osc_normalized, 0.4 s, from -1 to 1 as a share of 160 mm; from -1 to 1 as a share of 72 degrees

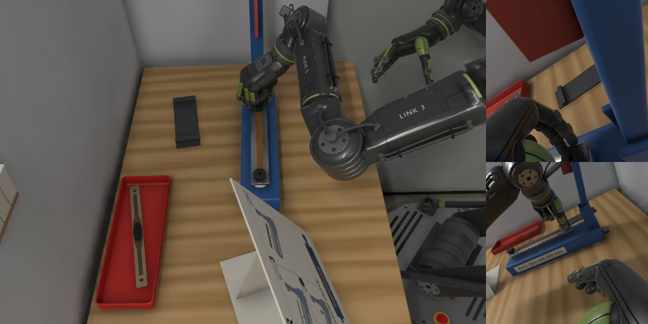R 276 78 132, -34 81 -47, 94 34 -10, 96, tips 15 -12 123, 21 106 124, 4 106 125, -13 107 122, -28 104 102. L 527 295 91, 1 0 -100, -64 -77 0, 24, tips 15 -25 125, 23 -65 125, 6 -62 125, -10 -40 66, -21 -39 60. Base. Camera 25 915 839, 42 -47 -78, -78 -63 -5

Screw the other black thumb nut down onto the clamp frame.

[0.000, 0.000, 0.000, 0.000, 0.000, 0.000, -1.00, 0.000, 0.000, 0.000, 0.000, 0.000, 0.000, 0.000, 0.000, 0.000, 0.000, 0.000, 0.000, 0.000, 0.000, 0.000, -0.003, -0.002, -0.002, -0.001, 0.008, -0.323, 0.55, 0.000, 0.000, 0.000, 0.000, 0.023, 0.006, 0.000, -0.024, 0.002, 0.000, 0.000, 0.000, 0.000, 0.000, 0.000, 0.000, 0.000, 0.000]
